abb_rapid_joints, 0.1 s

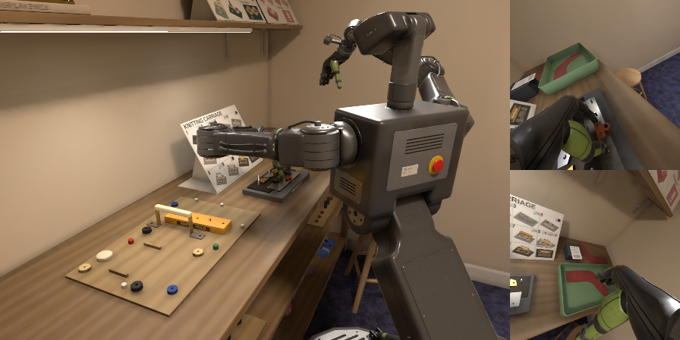R joints 114 35 -77 81 -101 93 -135, 563 -177 385, 0 0 -100, 100 0 0, 96, tips 15 -12 123, 21 106 124, 4 106 125, -13 107 122, -28 104 102. L joints 84 38 -98 92 102 -41 -3, 495 53 50, -22 -17 -96, -61 80 -1, 19, tips 16 -23 124, 16 -68 126, 6 -45 62, -10 -43 56, -22 -41 51. Torso joints 367. Base. Camera -605 660 574, 85 -37 -37, -40 -92 -1
T_ROB_R: MoveAbsJ [113.9,34.9,-77.5,81.3,-101.4,93.2,-135.1], vmax, fine, tool0;
T_ROB_R: g_MoveTo 96.0;
T_ROB_R: Set_thumb [15.0,-12.0,123.1];
T_ROB_R: Set_index [21.1,105.6,124.2];
T_ROB_R: Set_middle [4.0,106.3,125.3];
T_ROB_R: Set_ring [-12.5,106.7,121.6];
T_ROB_R: Set_little [-28.1,104.4,102.2];
T_ROB_L: MoveAbsJ [83.6,38.3,-97.5,91.8,102.4,-41.2,-2.5], vmax, fine, tool0;
T_ROB_L: g_MoveTo 18.9;
T_ROB_L: Set_thumb [16.3,-22.9,124.1];
T_ROB_L: Set_index [15.6,-68.4,125.6];
T_ROB_L: Set_middle [6.4,-45.3,62.4];
T_ROB_L: Set_ring [-10.4,-43.1,55.8];
T_ROB_L: Set_little [-21.8,-41.5,51.1];
Set_torso [366.6];
Set_base [0.0,0.0,0.0];

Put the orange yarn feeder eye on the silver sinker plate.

T_ROB_R: Set_thumb [14.9,-12.0,123.1];
T_ROB_L: MoveAbsJ [83.7,38.3,-97.5,91.9,102.4,-41.3,-2.5], vmax, fine, tool0;
T_ROB_L: g_MoveTo 22.4;
T_ROB_L: Set_thumb [16.1,-20.1,124.1];
T_ROB_L: Set_index [15.7,-70.7,125.4];
T_ROB_L: Set_middle [6.4,-44.5,62.9];
T_ROB_L: Set_ring [-10.6,-43.5,55.5];
T_ROB_L: Set_little [-21.2,-40.7,51.9];
